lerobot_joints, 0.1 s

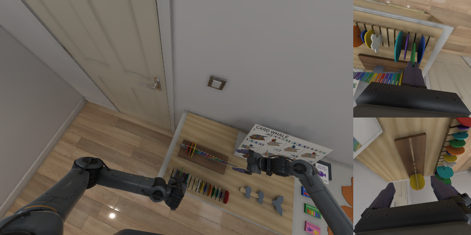R joints -6 55 -18 90 -58 2 8, 348 -323 223, 15 60 -79, -97 24 0, 94. L joints 29 22 -105 102 -8 -75 99, 207 -7 165, 33 -7 -94, 24 97 1, 3. Torso joints 772. Base. Camera 218 8 1041, 39 5 -92, 13 -99 0
{"right_j1.pos": -6.3, "right_j2.pos": 54.6, "right_j3.pos": -17.9, "right_j4.pos": 90.2, "right_j5.pos": -58.4, "right_j6.pos": 2.5, "right_j7.pos": 7.7, "right_grip.pos": 100, "left_j1.pos": 28.5, "left_j2.pos": 21.9, "left_j3.pos": -105.1, "left_j4.pos": 102.4, "left_j5.pos": -8.0, "left_j6.pos": -74.8, "left_j7.pos": 98.7, "left_grip.pos": 3, "t1.pos": 772.0, "forward.pos": 0.0, "left.pos": 0.0, "turn_left.pos": 0.0}

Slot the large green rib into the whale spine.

{"right_j1.pos": -6.3, "right_j2.pos": 54.6, "right_j3.pos": -17.9, "right_j4.pos": 90.2, "right_j5.pos": -58.4, "right_j6.pos": 2.4, "right_j7.pos": 7.7, "right_grip.pos": 100, "left_j1.pos": 23.3, "left_j2.pos": 22.1, "left_j3.pos": -92.3, "left_j4.pos": 106.5, "left_j5.pos": -14.8, "left_j6.pos": -79.8, "left_j7.pos": 93.8, "left_grip.pos": 0, "t1.pos": 772.0, "forward.pos": 0.0, "left.pos": 0.1, "turn_left.pos": 0.0}
